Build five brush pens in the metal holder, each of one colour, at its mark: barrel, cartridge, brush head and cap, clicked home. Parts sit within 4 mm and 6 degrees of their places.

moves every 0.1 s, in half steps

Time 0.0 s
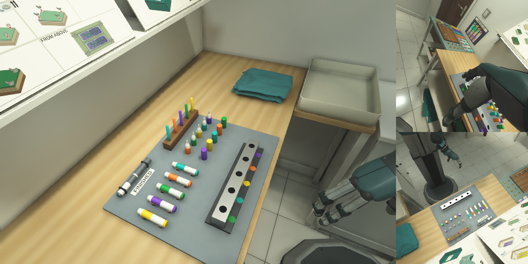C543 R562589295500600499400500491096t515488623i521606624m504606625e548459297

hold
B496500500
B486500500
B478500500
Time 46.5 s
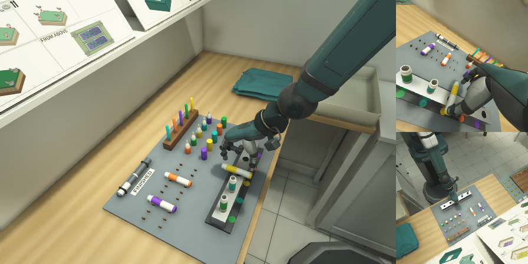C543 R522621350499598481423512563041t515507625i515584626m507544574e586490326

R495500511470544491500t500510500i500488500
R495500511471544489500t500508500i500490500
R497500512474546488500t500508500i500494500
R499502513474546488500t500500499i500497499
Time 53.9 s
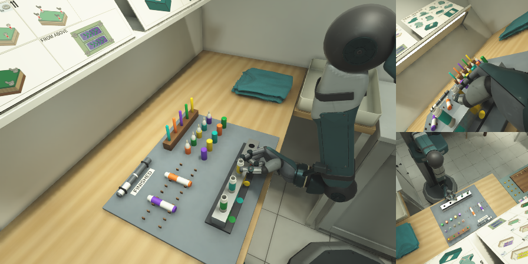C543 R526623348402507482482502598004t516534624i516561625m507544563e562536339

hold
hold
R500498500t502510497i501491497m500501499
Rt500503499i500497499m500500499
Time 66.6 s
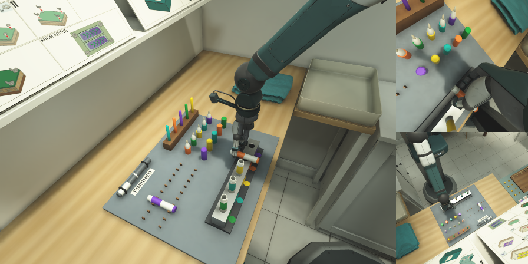C543 R524629365478579443536561571018t515524625i515569625m507544574e578504340

Rt500507499i500497500
hold
Ri500497500
Rt500504500i500497500
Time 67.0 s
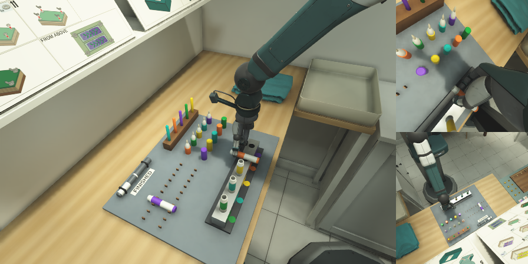C543 R524629365478579443536561571010t515530624i516566625m507544574e578504340

Ri500497500
Rt500503500i500497500
Rt500504500i500496500
hold
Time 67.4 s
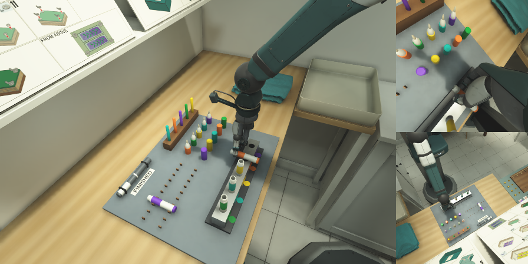C543 R524629365478579443536561571006t515533624i516563625m507544574e578504340

Rt500501500i500499500
Rt500506498i500495498m500500498
Rt501510496i502490496m500500497
Rt501512496i502489496m500500497
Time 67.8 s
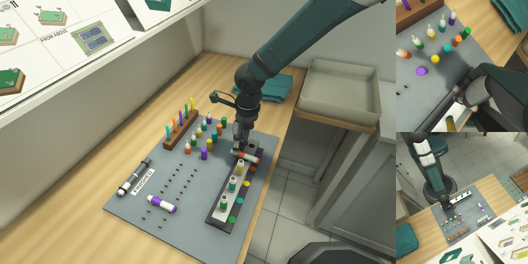C543 R524629365478579443536561571004t516534624i516562624m507544572e578504340

R500496500502500501500t501512496i502489497m500500497
R503482499505500508500m500500497
R504466498511502516500m500500497
R509462494519502529500m500500497
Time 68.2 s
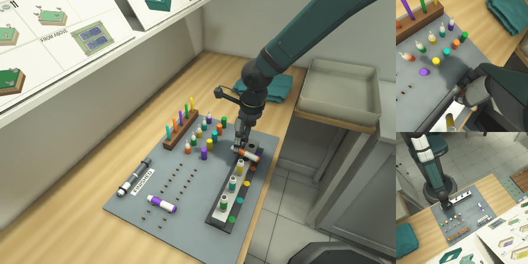C543 R525624365471580448532560574003t516535624i516562625m507544569e581500338

R513466491527502539500
R515468491529502544500m500500497
R515470491530502545500
R515474491529502547500m500500497
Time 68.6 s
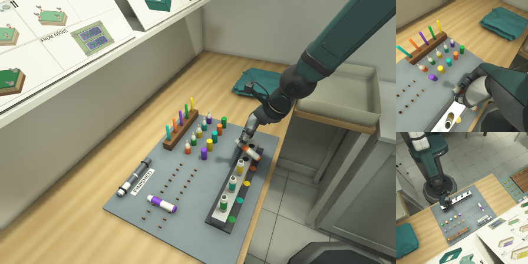C543 R527618364445576465515550585003t515535624i516562625m507544565e590489332

R515478491529504547500
R513480491529504547500
R512482493529502547500t501511497m500501498
R510486492529502547500
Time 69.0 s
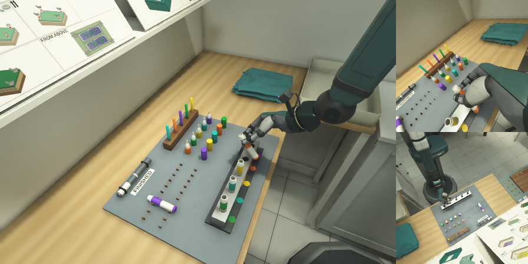C543 R529613363422559481502534594004t515535624i516562625m507545563e590489332

R510490492530502550500
R510498492530502550500
R510506492529502547500
R509510494526500545500
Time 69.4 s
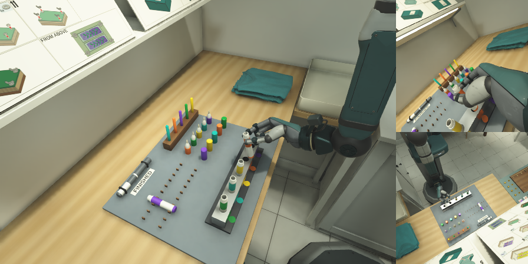C543 R531612362406533491495513599004t515535624i516562625m507545562e579503340

R509512494524500541500
R505512496519500533500
R504510498512500522500
R501506498507500512500
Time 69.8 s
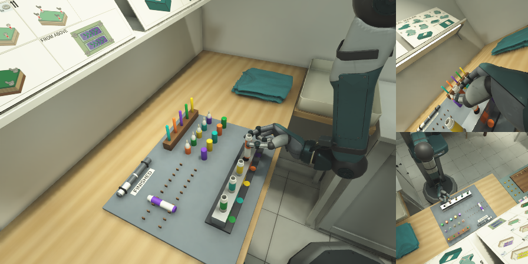C543 R532613361401514494494500600004t515535624i516562625m507545562e571521345

R500502500
hold
hold
R500506500498500503500
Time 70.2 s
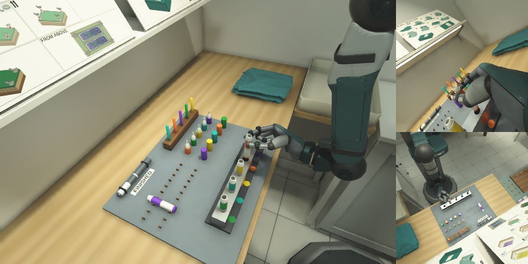C543 R532613361401513494494499600004t515535624i516562625m507545562e570523346

R501510498497500505500
R500512500
R500512500
R500514500
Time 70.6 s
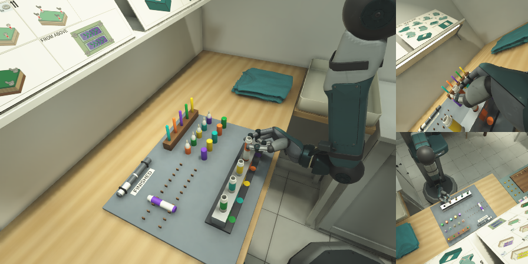C543 R532615361401511494494501600004t515535624i516562625m507545562e569526346

R500518500
R500524500
R500528500
R500528500
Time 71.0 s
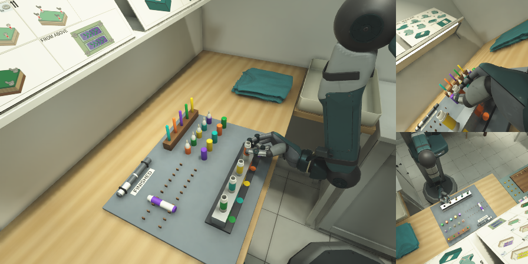C543 R532621361401511494494501600004t515535624i516562625m507545562e568531347

R500524500
R500514500
hold
hold
Rt502508498i501492498
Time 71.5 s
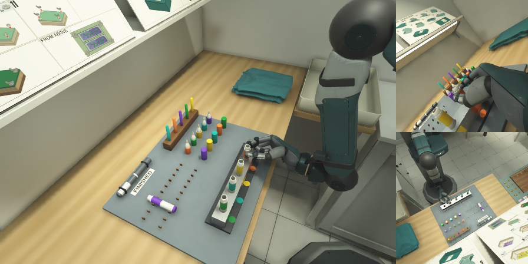C543 R532623361401511494494501600004t515535624i516562625m507545562e567535347

R500498500t500503499i500497499
R500496500t500499500i500501500
R500492500t500497500i500503500
R500474500t500495500i500505500
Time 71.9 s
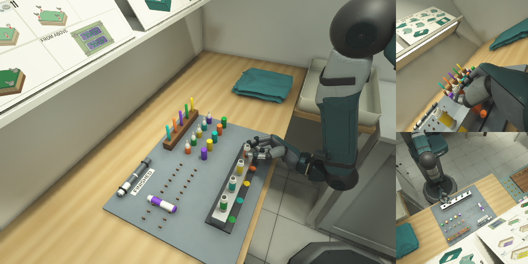C543 R532622361401511494494501600007t515533624i516564625m507545562e567534347

R497452498501500498500t500480500i500518500m500499505
R476442489506494487500t500477500i500520500m500498507
R454446480513488473500i500515500m500499508
R434470470518482461500m499500506
